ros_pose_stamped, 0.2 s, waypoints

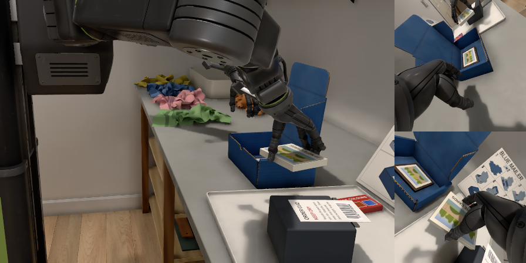R 475 -197 118, 0 0 -100, 97 23 0, 81, tips 14 -2 106, 17 94 102, 3 93 104, -12 91 102, -26 93 82. L 497 179 116, 0 0 -100, -42 91 0, 61, tips 13 -3 104, 18 -76 105, 3 -76 105, -11 -76 102, -23 -78 91. Base. Camera 120 -913 390, 21 94 -28, 98 -21 3
right_pose: {position: {x: 0.4748, y: -0.1969, z: 0.1182}, orientation: {x: -0.620, y: -0.784, z: 0.000, w: 0.001}}
right_gripper: {position: 0.0806}
right_thumb: {thumb_x: 0.0135, thumb_y: -0.0022, thumb_z: 0.1056}
right_index: {index_x: 0.0168, index_y: 0.0937, index_z: 0.1023}
right_middle: {middle_x: 0.0031, middle_y: 0.0930, middle_z: 0.1042}
right_ring: {ring_x: -0.0119, ring_y: 0.0915, ring_z: 0.1016}
right_little: {little_x: -0.0258, little_y: 0.0933, little_z: 0.0821}
left_pose: {position: {x: 0.4975, y: 0.1787, z: 0.1165}, orientation: {x: -0.213, y: 0.977, z: -0.001, w: 0.002}}
left_gripper: {position: 0.0605}
left_thumb: {thumb_x: 0.0129, thumb_y: -0.0027, thumb_z: 0.1043}
left_index: {index_x: 0.0177, index_y: -0.0760, index_z: 0.1051}
left_middle: {middle_x: 0.0032, middle_y: -0.0755, middle_z: 0.1053}
left_ring: {ring_x: -0.0108, ring_y: -0.0763, ring_z: 0.1021}
left_little: {little_x: -0.0232, little_y: -0.0776, little_z: 0.0908}
base: {forward: 0.0000, left: 0.0000, turn_left: 0.000}

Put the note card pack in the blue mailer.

right_pose: {position: {x: 0.4690, y: -0.1423, z: 0.1139}, orientation: {x: -0.672, y: -0.741, z: 0.000, w: 0.002}}
right_gripper: {position: 0.0680}
right_thumb: {thumb_x: 0.0122, thumb_y: 0.0171, thumb_z: 0.1073}
right_index: {index_x: 0.0168, index_y: 0.0858, index_z: 0.1053}
right_middle: {middle_x: 0.0032, middle_y: 0.0920, middle_z: 0.1044}
right_ring: {ring_x: -0.0111, ring_y: 0.0831, ring_z: 0.1035}
right_little: {little_x: -0.0261, little_y: 0.0944, little_z: 0.0817}
left_pose: {position: {x: 0.4973, y: 0.1784, z: 0.1166}, orientation: {x: -0.213, y: 0.977, z: -0.001, w: 0.002}}
left_gripper: {position: 0.0604}
left_thumb: {thumb_x: 0.0129, thumb_y: -0.0027, thumb_z: 0.1044}
left_index: {index_x: 0.0184, index_y: -0.0756, index_z: 0.1050}
left_middle: {middle_x: 0.0033, middle_y: -0.0761, middle_z: 0.1050}
left_ring: {ring_x: -0.0108, ring_y: -0.0765, ring_z: 0.1021}
left_little: {little_x: -0.0232, little_y: -0.0778, little_z: 0.0907}
base: {forward: -0.0001, left: 0.0000, turn_left: 0.000}
